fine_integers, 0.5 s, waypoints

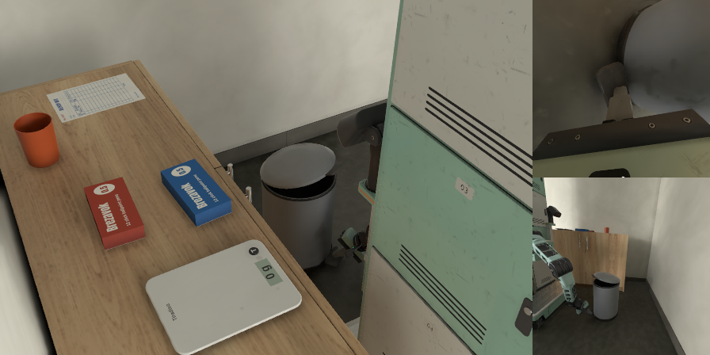R 645 -82 51, 55 35 -76, 64 41 65, 0. Camera -548 799 1589, 69 -35 -63, -47 -88 -2
64544,-8187,5066,12780,23372,8654,0

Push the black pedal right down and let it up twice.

64499,-8113,2377,12829,23418,8623,0
